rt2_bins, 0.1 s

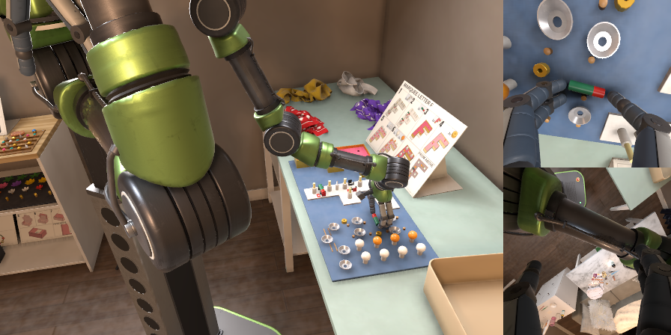R 234 -343 1600, 0 0 -100, 100 0 0, 126, tips 0 -75 146, 12 74 147, -12 74 147. L 472 416 825, 1 -2 -100, -63 78 -2, 57, tips 0 38 145, 12 -37 147, -12 -36 147. Base. Camera 624 -626 1736, -42 71 -56, 89 45 -9

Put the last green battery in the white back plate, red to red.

0 128 128 128 128 128 128 0 128 128 128 128 128 128 128 128 128 128 128 128 128 128 128 153 128 124 128 128 132 128 128 132 128 128 128 128
